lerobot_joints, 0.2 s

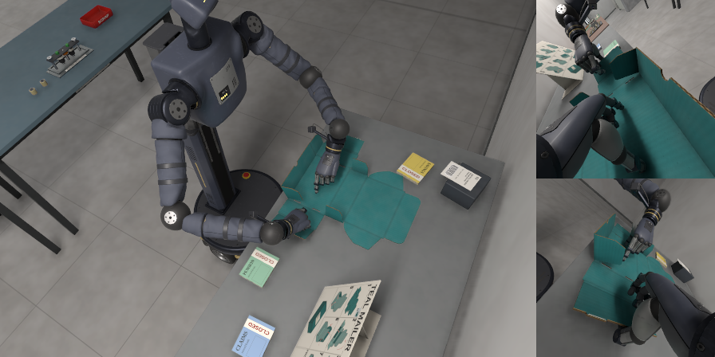R joints 29 45 -37 85 94 -67 -69, 499 -220 26, 2 15 -99, 17 97 15, 27, tips 16 18 107, 16 76 108, 6 43 74, -10 40 66, -21 39 60. L joints 39 22 -54 86 69 -67 -46, 490 11 13, 1 -1 -100, -4 100 -1, 71, tips 15 13 122, 16 -102 125, 6 -44 75, -10 -40 67, -21 -39 59. Torso joints 748. Base. Camera 837 -760 1255, -36 45 -82, 86 51 -10
{"right_j1.pos": 28.9, "right_j2.pos": 45.4, "right_j3.pos": -37.0, "right_j4.pos": 85.4, "right_j5.pos": 94.0, "right_j6.pos": -66.7, "right_j7.pos": -68.5, "right_grip.pos": 28, "right_thumb_x.pos": 16.3, "right_thumb_y.pos": 17.7, "right_thumb_z.pos": 106.9, "right_index_x.pos": 16.1, "right_index_y.pos": 76.4, "right_index_z.pos": 107.8, "right_middle_x.pos": 6.3, "right_middle_y.pos": 43.4, "right_middle_z.pos": 74.0, "right_ring_x.pos": -9.7, "right_ring_y.pos": 40.4, "right_ring_z.pos": 65.9, "right_little_x.pos": -21.5, "right_little_y.pos": 39.3, "right_little_z.pos": 60.0, "left_j1.pos": 39.2, "left_j2.pos": 21.8, "left_j3.pos": -53.8, "left_j4.pos": 85.7, "left_j5.pos": 69.0, "left_j6.pos": -67.1, "left_j7.pos": -46.1, "left_grip.pos": 73, "left_thumb_x.pos": 15.0, "left_thumb_y.pos": 12.7, "left_thumb_z.pos": 122.2, "left_index_x.pos": 15.5, "left_index_y.pos": -102.0, "left_index_z.pos": 124.6, "left_middle_x.pos": 6.0, "left_middle_y.pos": -43.6, "left_middle_z.pos": 74.7, "left_ring_x.pos": -9.9, "left_ring_y.pos": -39.9, "left_ring_z.pos": 66.6, "left_little_x.pos": -21.3, "left_little_y.pos": -38.8, "left_little_z.pos": 59.2, "t1.pos": 748.4, "forward.pos": 0.0, "left.pos": 0.0, "turn_left.pos": 0.0}

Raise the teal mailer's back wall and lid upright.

{"right_j1.pos": 30.3, "right_j2.pos": 45.8, "right_j3.pos": -35.9, "right_j4.pos": 89.4, "right_j5.pos": 95.0, "right_j6.pos": -67.6, "right_j7.pos": -64.2, "right_grip.pos": 28, "right_thumb_x.pos": 16.3, "right_thumb_y.pos": 17.9, "right_thumb_z.pos": 106.4, "right_index_x.pos": 16.1, "right_index_y.pos": 76.5, "right_index_z.pos": 107.8, "right_middle_x.pos": 6.3, "right_middle_y.pos": 43.5, "right_middle_z.pos": 73.8, "right_ring_x.pos": -9.8, "right_ring_y.pos": 40.7, "right_ring_z.pos": 65.7, "right_little_x.pos": -20.9, "right_little_y.pos": 39.1, "right_little_z.pos": 59.9, "left_j1.pos": 38.6, "left_j2.pos": 21.6, "left_j3.pos": -54.3, "left_j4.pos": 84.3, "left_j5.pos": 68.8, "left_j6.pos": -66.7, "left_j7.pos": -47.2, "left_grip.pos": 58, "left_thumb_x.pos": 14.9, "left_thumb_y.pos": 7.6, "left_thumb_z.pos": 123.2, "left_index_x.pos": 17.0, "left_index_y.pos": -91.0, "left_index_z.pos": 126.9, "left_middle_x.pos": 6.0, "left_middle_y.pos": -43.7, "left_middle_z.pos": 74.9, "left_ring_x.pos": -9.8, "left_ring_y.pos": -40.4, "left_ring_z.pos": 66.3, "left_little_x.pos": -21.1, "left_little_y.pos": -38.8, "left_little_z.pos": 59.0, "t1.pos": 747.7, "forward.pos": 0.0, "left.pos": 0.0, "turn_left.pos": 0.0}
